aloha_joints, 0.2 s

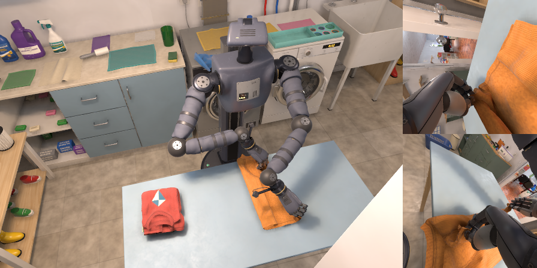R joints 61 39 -89 130 35 -65 48, 378 -19 43, 0 0 -100, 67 75 0, 0, tips 17 45 121, 20 59 126, 4 55 124, -13 54 123, -27 54 109. L joints 72 -7 -89 48 22 -89 45, 675 42 59, 2 67 -74, -100 3 0, 0, tips 16 -47 121, 20 -60 126, 3 -55 124, -13 -53 122, -28 -55 110. Torso joints 670. Base. Camera 1121 -456 1237, -65 13 -75, 26 96 -6
[1.261, -0.117, -1.560, 0.835, 0.383, -1.548, 0.781, 0.00, 0.016, -0.047, 0.121, 0.020, -0.060, 0.126, 0.003, -0.055, 0.124, -0.013, -0.053, 0.122, -0.028, -0.055, 0.110, 1.068, 0.679, -1.554, 2.273, 0.616, -1.136, 0.842, 0.00, 0.017, 0.045, 0.121, 0.020, 0.059, 0.126, 0.004, 0.055, 0.124, -0.013, 0.054, 0.123, -0.027, 0.054, 0.109, 0.670, 0.000, 0.000, 0.000]

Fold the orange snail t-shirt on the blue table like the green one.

[1.261, -0.117, -1.559, 0.833, 0.381, -1.546, 0.782, 0.00, 0.019, -0.066, 0.110, 0.020, -0.043, 0.119, 0.004, -0.049, 0.121, -0.013, -0.053, 0.122, -0.027, -0.055, 0.110, 1.067, 0.678, -1.554, 2.274, 0.614, -1.139, 0.846, 0.00, 0.019, 0.066, 0.111, 0.020, 0.041, 0.118, 0.004, 0.049, 0.122, -0.012, 0.051, 0.121, -0.027, 0.054, 0.109, 0.670, 0.000, 0.000, 0.000]
